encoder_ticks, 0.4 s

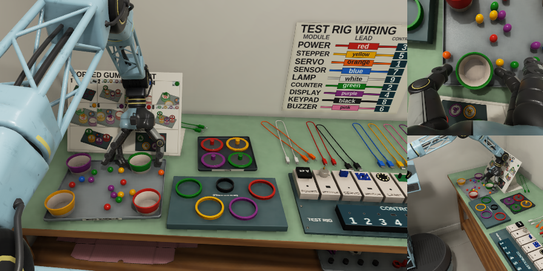R joints -1 67 6 68 -9 72 -86, 764 41 41, -45 -8 -89, -11 99 -3, 96, tips 0 -64 177, 30 109 169, 0 55 178, -30 108 169. Torso joints 589. Camera -47 -240 679, 84 7 -54, 9 -100 1
2040,2812,2122,2826,1950,2868,1065,96,0,-64,177,30,109,169,0,55,178,-30,108,169,589

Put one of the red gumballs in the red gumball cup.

2040,2804,2122,2830,1950,2872,1065,108,0,-68,176,30,122,159,0,62,178,-30,124,158,589
